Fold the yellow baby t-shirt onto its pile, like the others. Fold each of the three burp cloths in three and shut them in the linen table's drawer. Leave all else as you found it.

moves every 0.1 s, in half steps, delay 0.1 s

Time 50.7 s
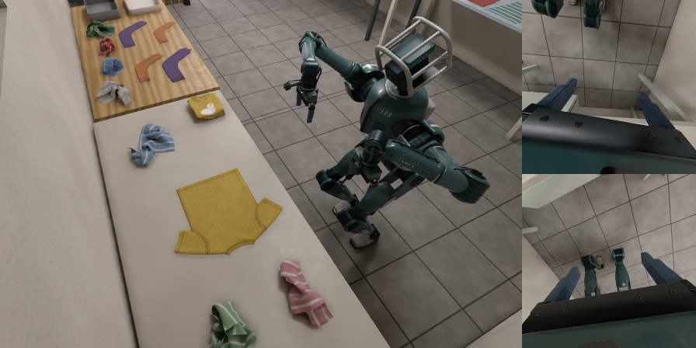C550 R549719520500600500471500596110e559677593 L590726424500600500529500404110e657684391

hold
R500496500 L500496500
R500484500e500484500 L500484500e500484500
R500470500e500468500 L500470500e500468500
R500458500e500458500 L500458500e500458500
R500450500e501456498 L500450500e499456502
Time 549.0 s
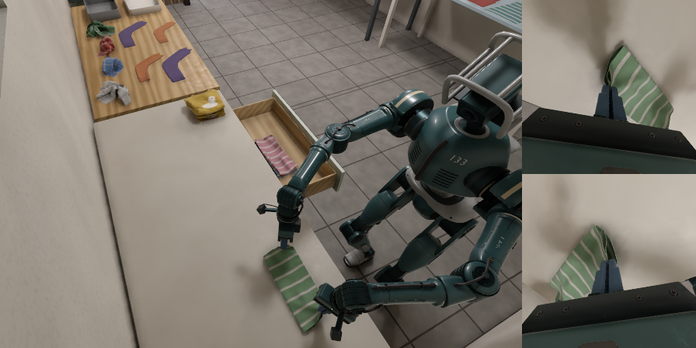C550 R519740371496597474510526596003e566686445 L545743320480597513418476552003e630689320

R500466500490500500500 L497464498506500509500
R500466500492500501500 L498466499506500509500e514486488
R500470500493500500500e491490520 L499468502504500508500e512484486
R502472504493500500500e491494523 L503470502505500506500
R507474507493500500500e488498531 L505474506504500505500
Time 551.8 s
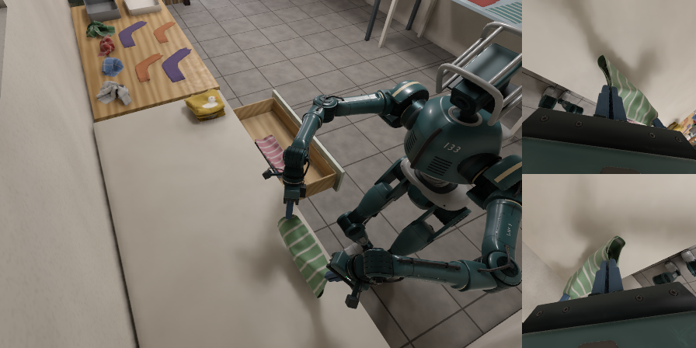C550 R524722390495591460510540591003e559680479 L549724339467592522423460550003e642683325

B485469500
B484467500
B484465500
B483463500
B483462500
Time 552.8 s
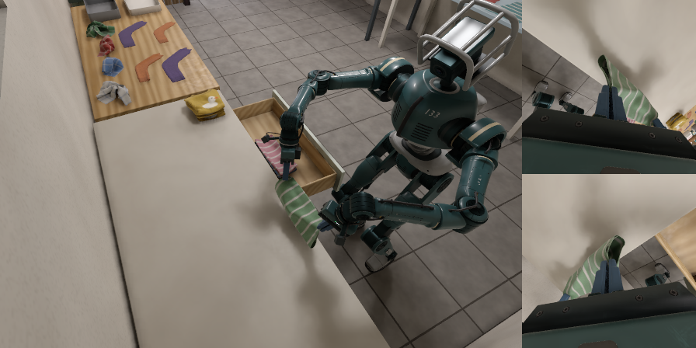C550 R524722432495591460510540591003e558680521 L549724381467592522423460549003e642683367

B482461500
B483462500
B483463500
B484465500
B484467500
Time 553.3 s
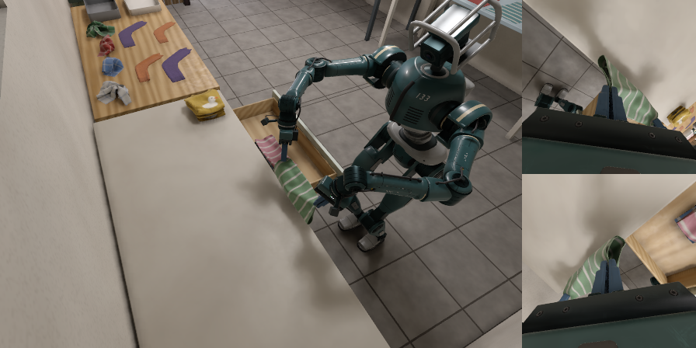C550 R523722455495591460510541591003e558680544 L549724404467592522423460549003e642683390

B485468500
B486470500
B487473500
B489476500
B490478500
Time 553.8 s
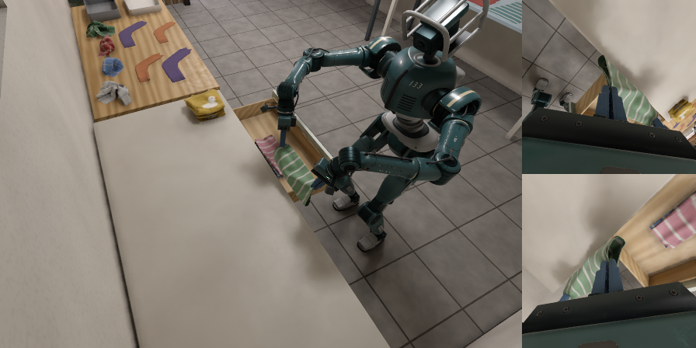C550 R523722473496591460510541591003e558680563 L549724423467592522423460549003e642683409

B491481500
B492484500
B494487500
B496490500
B497494500
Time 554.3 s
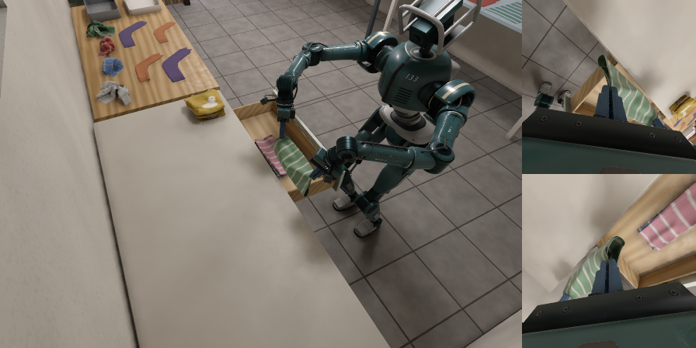C550 R523722484495591460510541591003e558680573 L549724433467592522423460549003e642683420

B499497500
hold
hold
hold
hold
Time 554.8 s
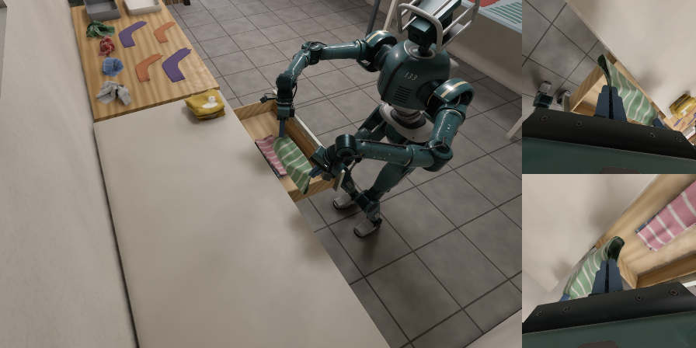C550 R523722486496591460510540591003e558680575 L548724435467592522423460549003e641683421

hold
hold
hold
hold
R495500511 L495500511
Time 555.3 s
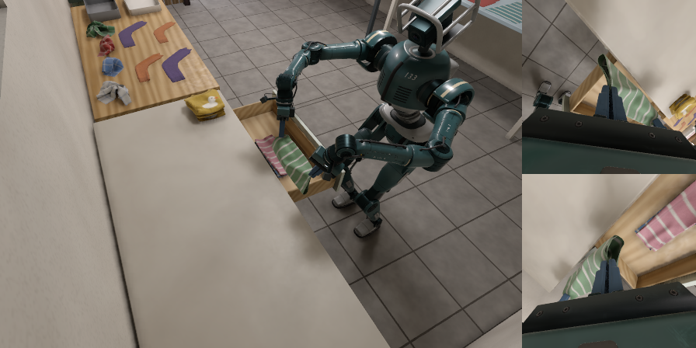C550 R523722486495591460510540591003e558680575 L549724435467592522423460549003e641683421

R492502521 L492500521
R489502529 L489500529
R488502531 L486502530502500501500
R489504534498500499500 L486504534
R486506537 L485504536500500503500
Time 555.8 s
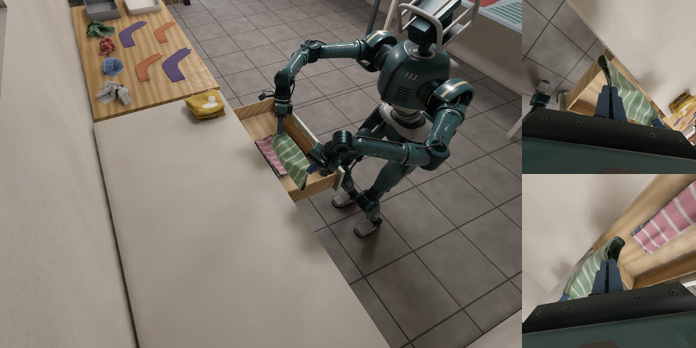C550 R521722491495591460510541591003e557680580 L546725440467592522423460549003e639683423

R484506540497500500500 L482504539
R486506541 L483506542
R484508543 L483508542502500501500
R483508544 L482508543
R482510546 L482510543500500503500e480498515
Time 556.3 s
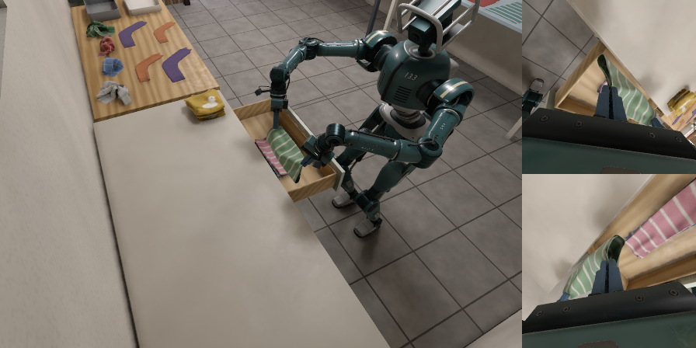C550 R517724502495591458510542590003e556682590 L542726451465591523423459549003e635684426

R482512546497500500500 L482510546500500503500
R482514546 L482510546
R482514546 L481512548502500501500
R484516547 L481514548500500503500
R483516549498502499500 L481514548
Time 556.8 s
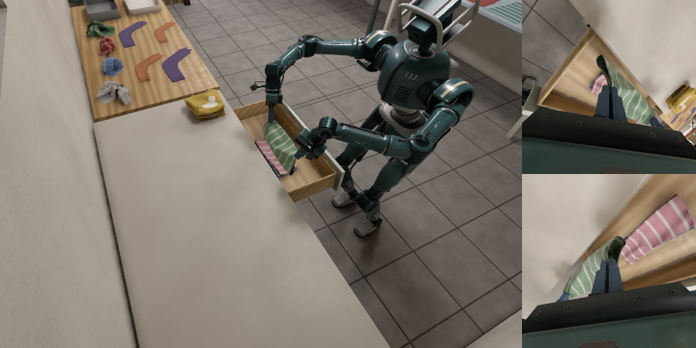C550 R512727515495590457510543590003e557685600 L537729464464590523424457549003e629685431

R481518551497502500500 L481516551500500503500
R480520552497500500500 L480518549
R480522552 L480522549503500502500
R480522549497500500500 L481524548e479508527
R482526546 L482526546e482504526
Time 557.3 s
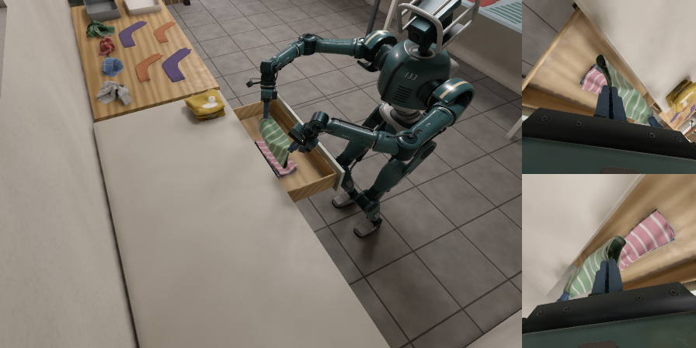C550 R507732528495589455510545589003e559688610 L532734477462589524425455549003e623688438

R484528543 L484526543500498503500
R486530537 L486528537
R488530531497500500500 L489530529502500501500
R491530523 L491532523
R493532520 L494532518
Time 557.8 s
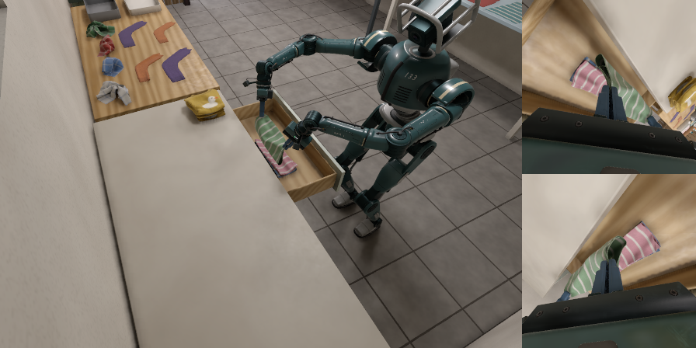C550 R503740539495588454510547588003e561692616 L528741488461589525425454548003e618691445

R494534515 L496534517500500503500
R495536514 L495536514
R497536510 L495536511500500500500
R499534509 L496534509
R498532506 L498532506
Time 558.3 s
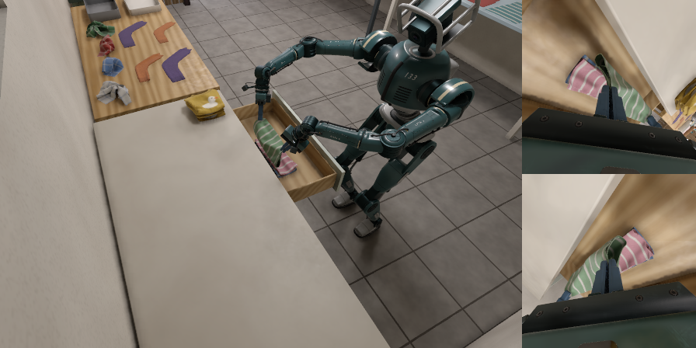C550 R502749543495588453510547588003e562695617 L526751492460588525426453548003e617696448

R499528504 L499528504
R499516502 L499516502
L500504500
hold
hold
hold
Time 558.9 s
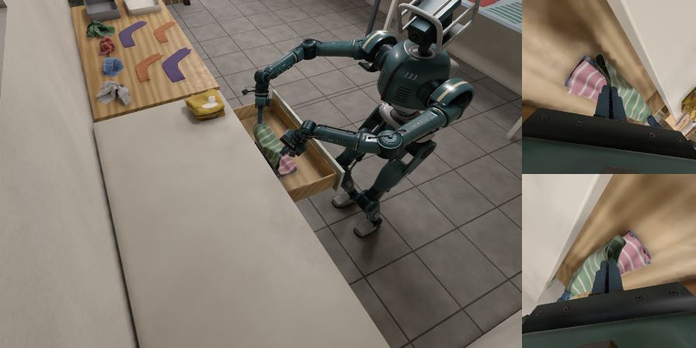C550 R502755544495588453510547588003e562698617 L526756493460588525426453548003e617699450

hold
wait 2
R504504501 L503504500
R506510502 L506508502
R508512503 L508512503
R510512503 L510514503
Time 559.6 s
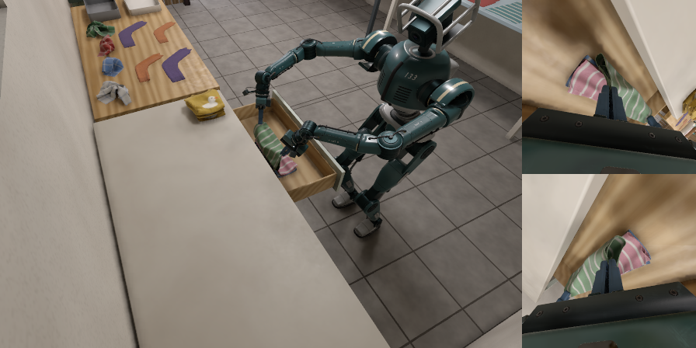C550 R502756544495588453510547588003e563698618 L527757493461588525426453548003e617699450

R510514503 L510516503
R509516504 L509518501
R511520505 L509518504
R511520505 L509518504e503502495
R509520504e503500507 L509520504502500501500
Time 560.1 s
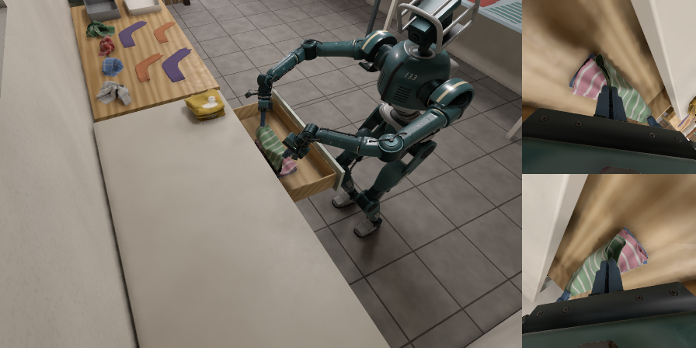C550 R505761545495588453510547588003e564700620 L530762494461588525426453548003e618702448

R509522504 L509522504
R509522504497500500500 L509524504502500501500
R511524505 L509522504502500504500
R511522505497500500500 L511522505
R513520506497500500500 L514520508
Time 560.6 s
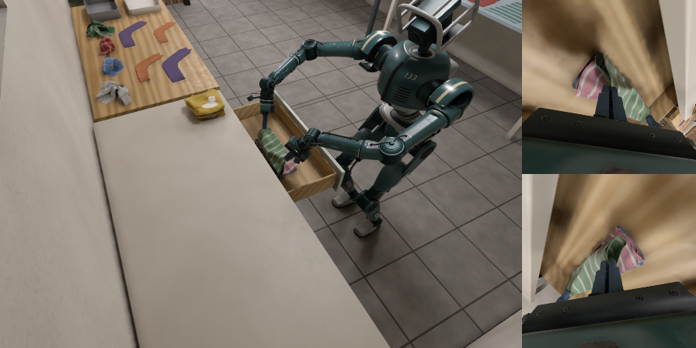C550 R508767547495588452510548587003e565701622 L532768495459587527427451547003e620704447

R514518508494500501500 L516520509500500503500
R516520509 L515520506502500504500
R514520508497500500500 L514518505
R515520506497500500500 L514518508503500502500
R513518506496500499500 L513520506502500504500
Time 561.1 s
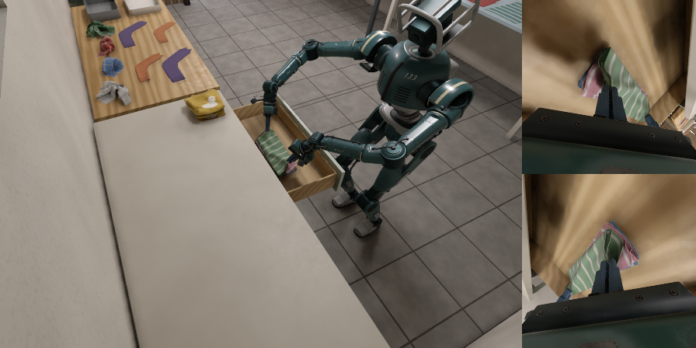C550 R512772548494586449510551585003e568703625 L536773497457586528428449546003e622707445

R513518506496500499500 L513518506502500504500
R511516505 L511516505
R511516505497500500500 L511518505503500502500
R511516505497500500500 L509516504502500504500
R509514504496500502500 L508514503
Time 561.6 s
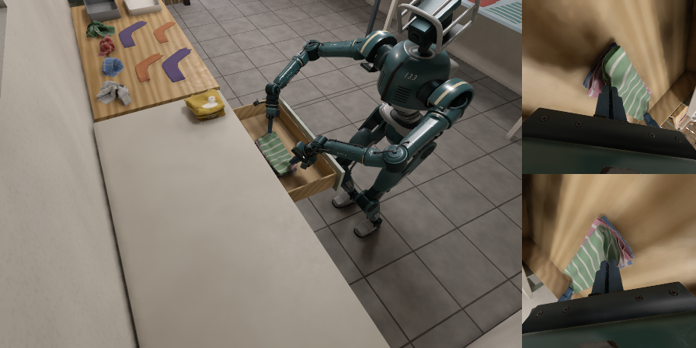C550 R515777550494584447510554584003e570705628 L539778499455584530429446545003e625711443

R509512504497500500500 L508512503500500503500
R507510505497500500500 L508510503
R503506502 L503506502502500501500
hold
L500500500
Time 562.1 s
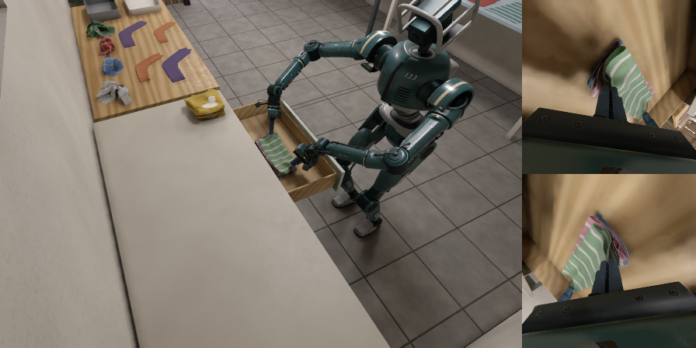C550 R517779551493583445509556583003e571706630 L541781499453583530430444545003e626713443

hold
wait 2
R500502500500500500515 L503502500500500500515
R500504500 L506504502
L506504502
R500502503 L504500501
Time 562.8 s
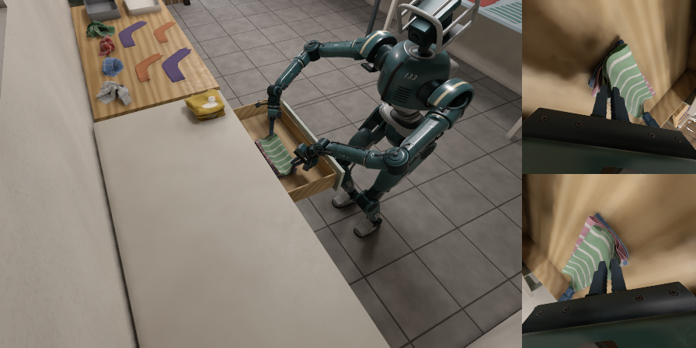C550 R517780551493583445509556583013e571707630 L542781500453583530430444545013e627713442

L503500500
L503500500
R499500504 L505500496
R499500509501500498500 L507500493498500499500
R498498513504500498500 L507500490498498496500
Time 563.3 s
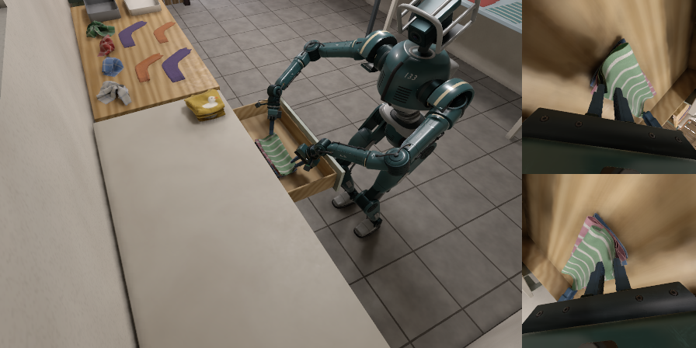C550 R517780552493583445510556583018e571707630 L543781499453583530430444545018e627713442

R496498512 L507498490498498496500
R498498513504500501500 L507496490498500496500
R498498513506500499500 L508496489498500496500e500486493
R495494514506500499500 L508494489496500495500
R494490513507500500500 L505492489495500494500
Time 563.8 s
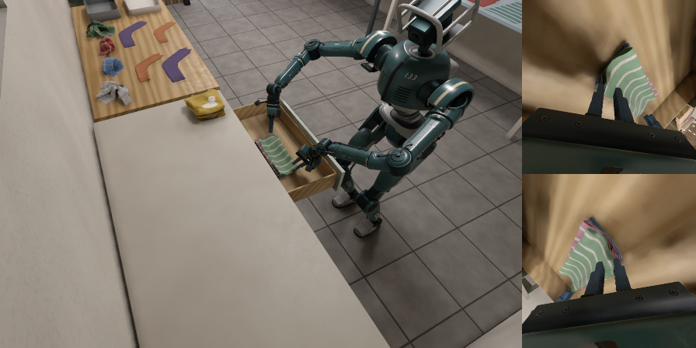C550 R516780555494585448510552585018e571706631 L545780496456585528428447545018e628711440

R492482511508500499500 L503482492495500494500
R491474509508500499500 L501472491496500492503
R495468507511500498500 L503466490496500492500
R498464503510500500500 L504464491494500491507
R499462502507498500500 L507460490496500492500
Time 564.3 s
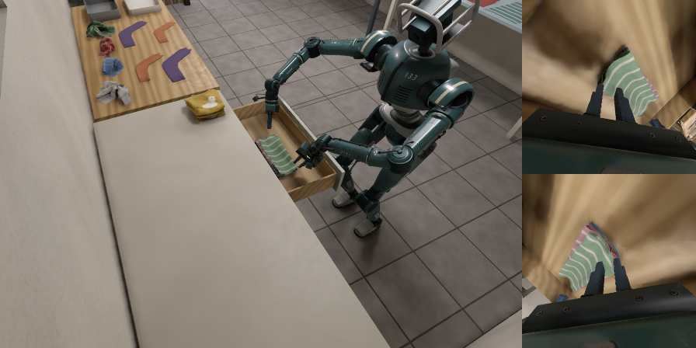C550 R514774558495589455511546588018e570702631 L546775494461589524425454548021e627706439

R502462501506498499500 L507456490497502493507
R504460501506498499500 L506452487496500495500
R504460501506498499500 L506448487496500495506
R507458500506498499500 L508448489496500495500
R507458500 L510448490496500495505
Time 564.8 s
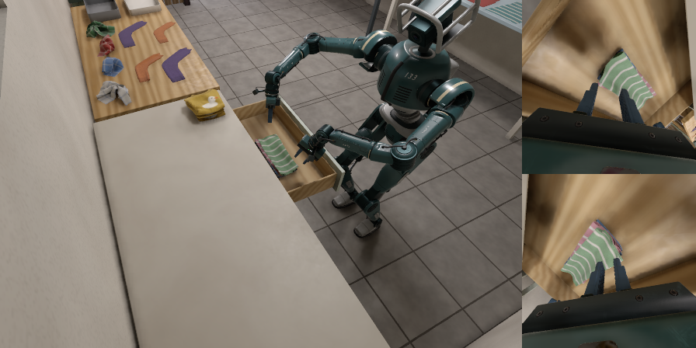C550 R515764558496592460509540591018e570698632 L547763491467592521422461549041e626699436

R509460501503498500500 L509448491498500496500e503466490
R507462500503498500500 L509450491498500496504e501466491
R507466500504498498500 L509456491498500496500e503472492
R507470500 L505462493
R504484501 L502478497500500497500
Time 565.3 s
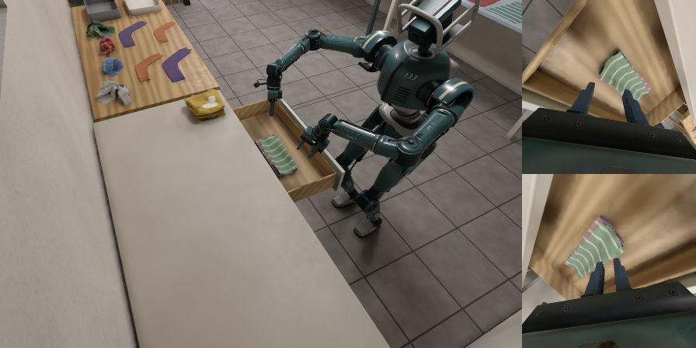C550 R517753558497593463508537593018e570694633 L550749488470594518421465550050e627691434

R500494500502500501500
L500500500
hold
R502502501
R511502505499498502500 L506498499
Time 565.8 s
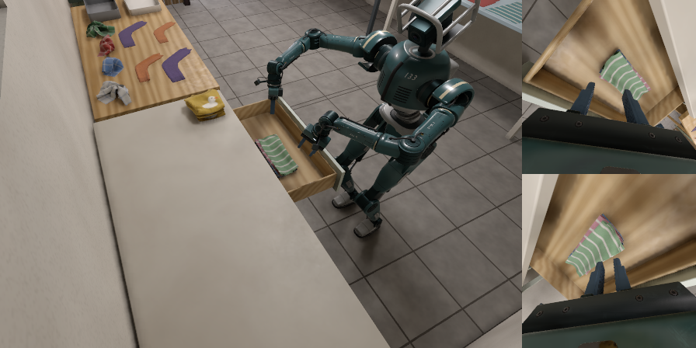C550 R518751558497593464508536593018e570693633 L550746487471594518420466550050e627689434

R521500508500496503497 L511496495500500500503
R529498508501496506500 L515494493
R530498509501494506500 L517496493498500499505
R534500511503494507500 L520496492
R536500511503494507496 L521494491498500499506
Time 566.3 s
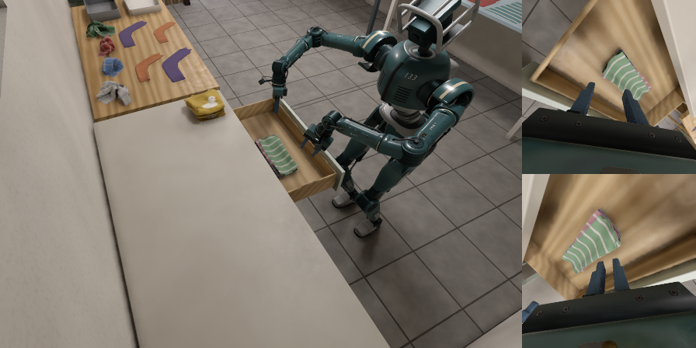C550 R523751560495593465503536593015e573692638 L553745486471594518420466550052e629689432

R542500510501494508500 L523492489500500497500
R544498511501492508500 L523492492
R545500512501492508500 L524494490498500499500
R546500511501492508500 L525494489497502498505
R549500510501494508500 L527494490
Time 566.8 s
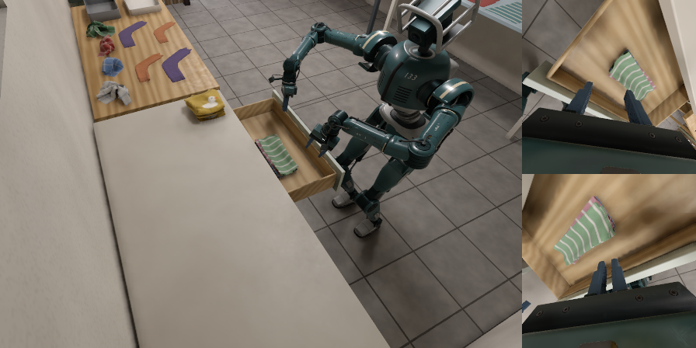C550 R534751563490593466495534594011e580691645 L559743484473595517420468551058e633687428

R552500510501494508497 L527492490500500497500
R556504510501494508500 L528492488
R561506511501494508500 L528492488500500497505
R562508510501494508500 L528492488
R558510504500494510495 L527492490497500498503
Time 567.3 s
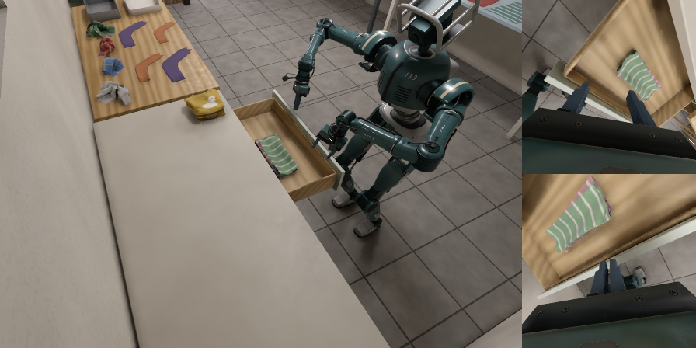C550 R549751566484593466487532594006e588688653 L567741481475595516420470551068e638686424

R549512500500494510500 L527492490
R540512496501494508500 L527492490500500497500
R527518492502496511500 L528494488500500497500e519488487
R516522487500498514500 L527494490500502497505
R512528486500498514500 L524492490
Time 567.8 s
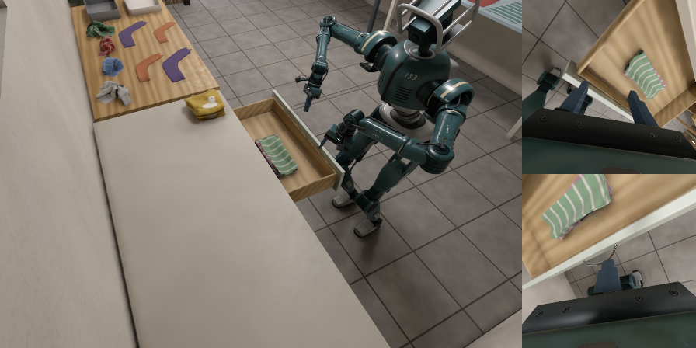C550 R561755566476591467479529593000e592688656 L574739478476596515419472552071e644684420

R512532486500498514500e483510486 L524492490500500497500
R510532485500498514500 L523494489
R506530485500500514500 L521496491498500499503
R505528486500500514500 L520496492498500499500
R499524487499498512500 L517494493498500499500
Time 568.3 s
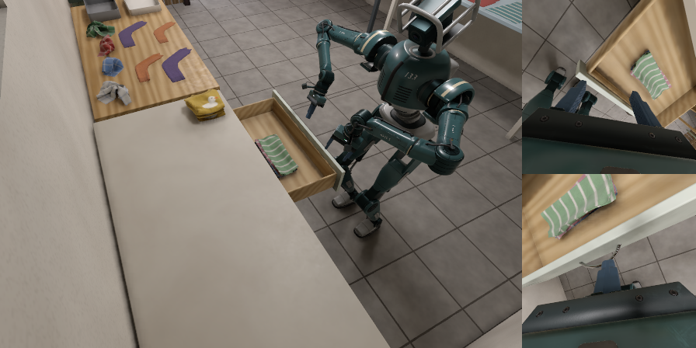C550 R564763562465587466474526593000e588692652 L580737475478597514419474552079e649683417

R498520489499498509500 L516494494500500497500
R496518488499498509500 L513496495
hold
hold
L500500500
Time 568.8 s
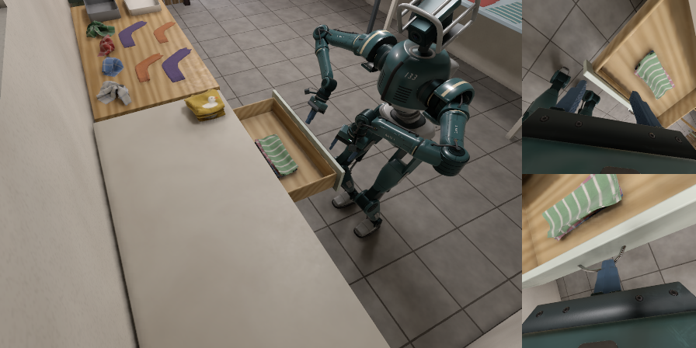C550 R564768559458583465471525592000e585696649 L584736473479597513419475552079e652682416

R500500500
hold
R498500499
R496500499
R494500498
R495500497
R495500497499500502500
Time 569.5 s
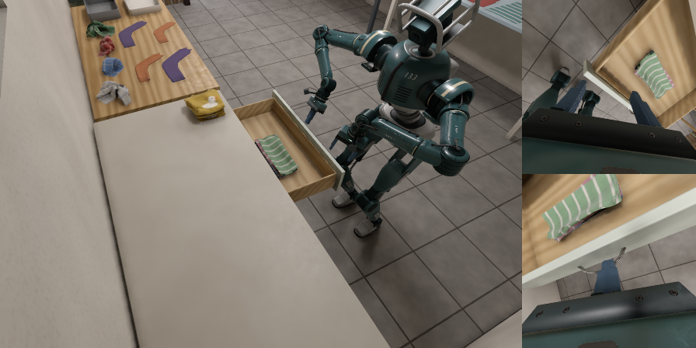C550 R563768559458583465471525592000e585696649 L584736473479597513419475552079e652682416

R492500497
R491500496
R489500495
R487500494
R485500494
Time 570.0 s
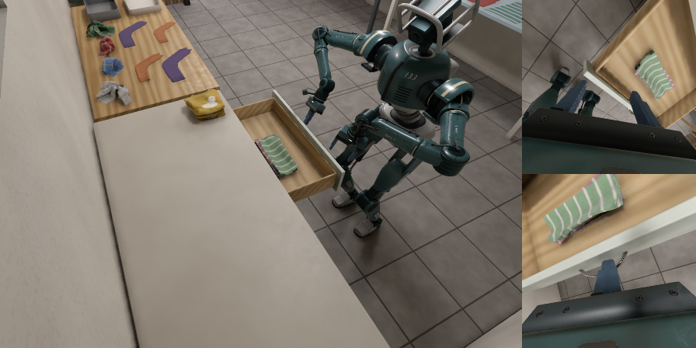C550 R560768558457583464471525592000e584697648 L584736473479597513419475552079e652682416

R483500493500500503500
R481500492
R478498489
R473498486
R472500485499502502500
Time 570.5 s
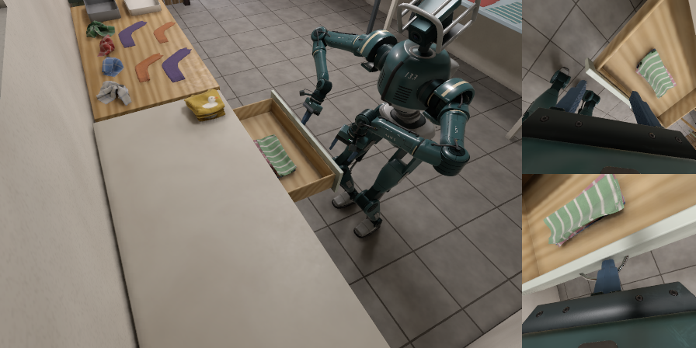C550 R556768556457583465471524592000e582698646 L584736473479597513419475552079e652682416

R472500485
R469500485498500503500
R467500484
R466500483
R464498482500502503500
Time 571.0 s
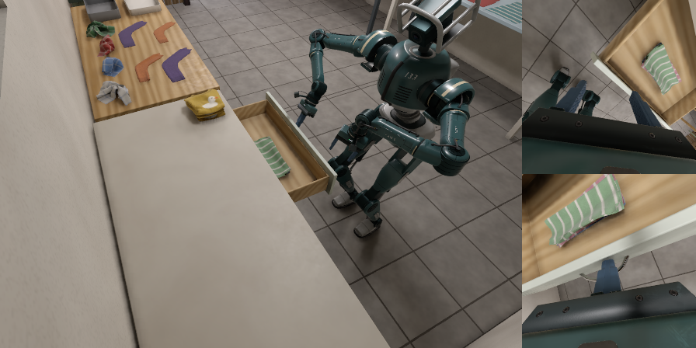C550 R548768552455582464471525592000e579699643 L584736473479597513419475552079e652682416

R464498482
R462500481498500503500
R461500479498500503500
R461498479e482498477
R461498479500500503500
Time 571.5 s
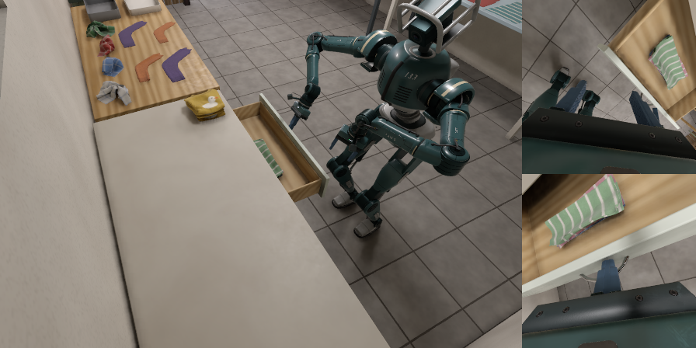C550 R539768548454581464471524593000e575700638 L584736473479597513419475552079e652682416

R459500478499500504500
R459500478
R461500479498500503500
R461500479
R461498479
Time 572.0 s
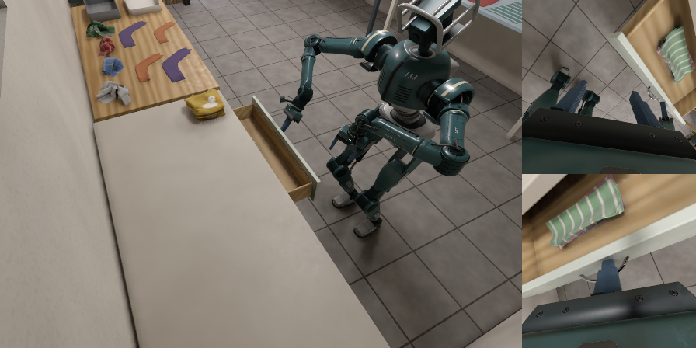C550 R528768543452580464471524593000e571701632 L584736473479597513419475552079e652682416

R461498479499502502500
R461500479498502503500
R462500481
R464498482498500503500
R464498482
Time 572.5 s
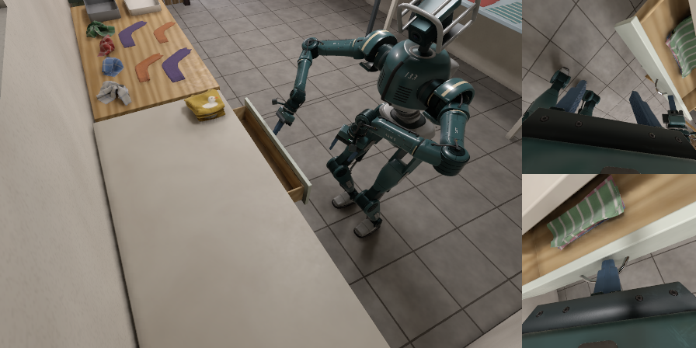C550 R518768538450579464471524593000e568702626 L584736473479597513419475552079e652682416

R466498483500500503500
R468498482500500503500
R470500484
R470500484498500503500
R472500485
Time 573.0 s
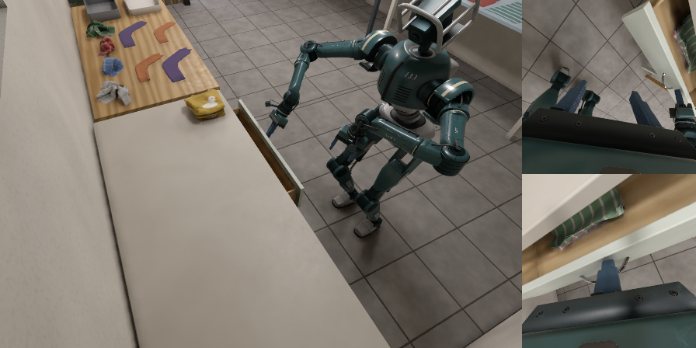C550 R510768534449578464471524593000e565702620 L584736473479597513419475552079e652682416

R475500487
R478500487499500502500
R479500488
R481500489499500502500
R483500490
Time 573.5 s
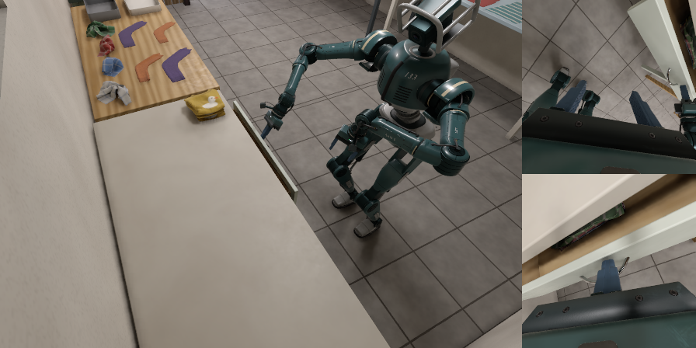C550 R503768531448577464471524593000e563703616 L584736473479597513419475552079e652682416

R484500491
R486500492499500502500
R489500492
R490500493
R492500494
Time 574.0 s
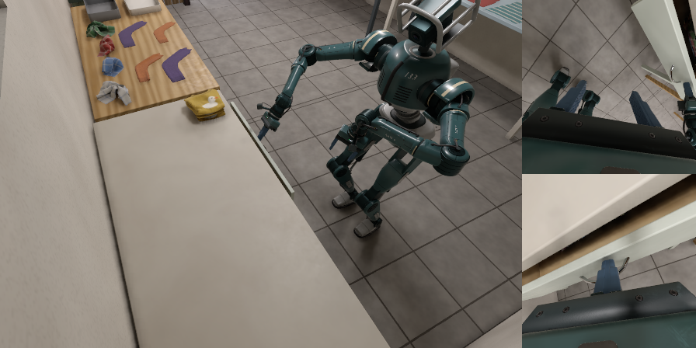C550 R500768529447577464471524593000e562703613 L584736473479597513419475552079e652682416

R492500494
R493500495
R495500497
R495500497
hold
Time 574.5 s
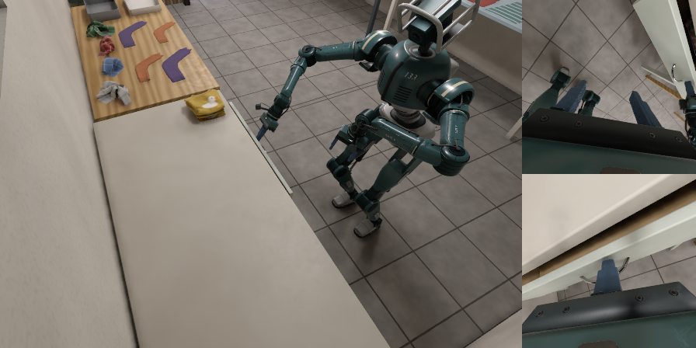C550 R498768528447577463471524593000e562703611 L584736473479597513419475552079e652682416

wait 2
R500500497
R495500497
R492500494
R490500493
R492500494
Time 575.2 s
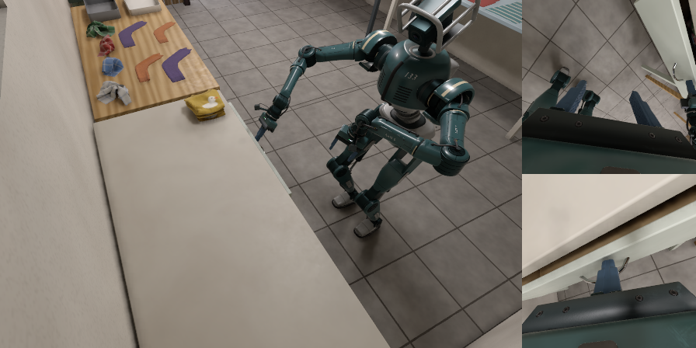C550 R496768528447577464471524593000e562703610 L584736473479597513419475552079e652682416

R492500494499500502500
R492500494
R490500493
R490500493
R492500494
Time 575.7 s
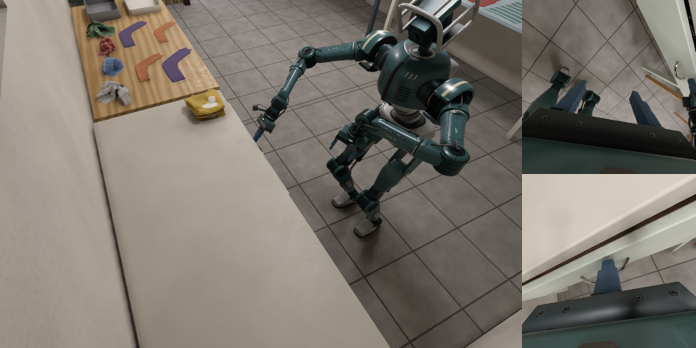C550 R494768526447576463471524593000e561704608 L584736473479597513419475552079e652682416

R493500495
R493500495
R493500495
R493500495
R494500498
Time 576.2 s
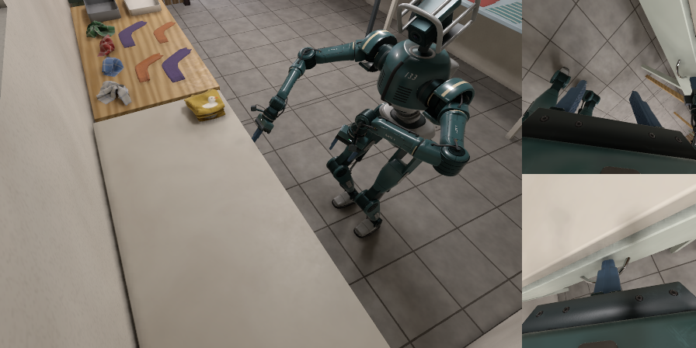C550 R492768525447576463471524592000e561704606 L584736473479597513419475552079e652682416

R494500498
R494502498
R496502499
R496500499
R497500498
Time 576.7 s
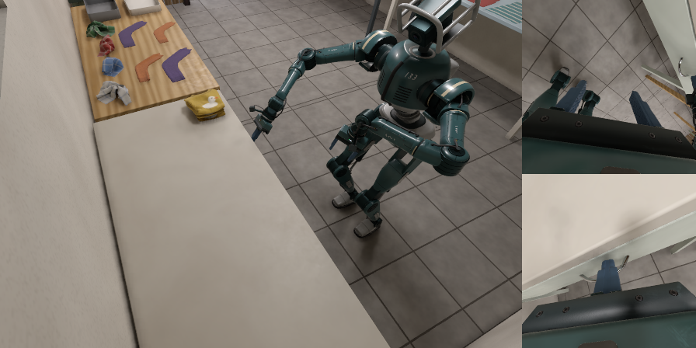C550 R491768525447576463471524593000e560704604 L584736473479597513419475552079e652682416

R497500498
R497500498
R497500498
R495500497
R494500498
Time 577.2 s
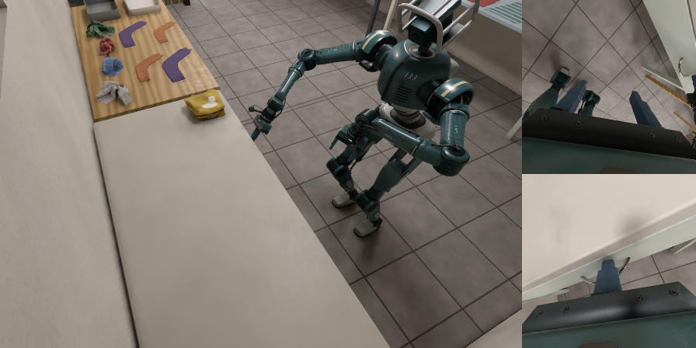C550 R490768524447576463471524592000e560704603 L584736473479597513419475552079e652682416

R492500497
hold
R498502499500500500500
hold
R498500499
